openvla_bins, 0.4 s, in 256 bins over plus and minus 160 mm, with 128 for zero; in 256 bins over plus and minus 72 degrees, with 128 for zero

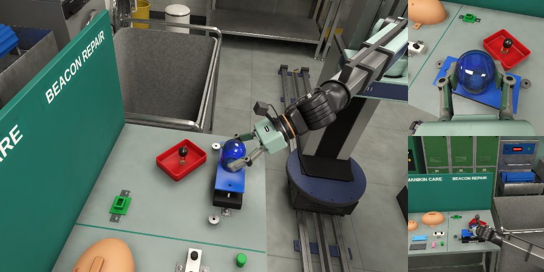R 65 50 760, -86 47 18, -21 -67 71, 56. Camera 651, 6 -73 -68

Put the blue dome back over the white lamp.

127 134 134 128 128 128 122
